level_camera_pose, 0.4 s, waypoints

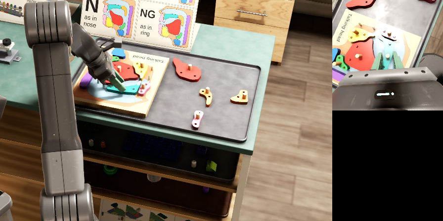R -119 1112 1288, 52 85 11, 21 0 -98, 30. Base. Camera 1168, 2 69 72, 100 -2 0
R470778572552585511521500402030 B500500500

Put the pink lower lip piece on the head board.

R473773571552585510518500402030
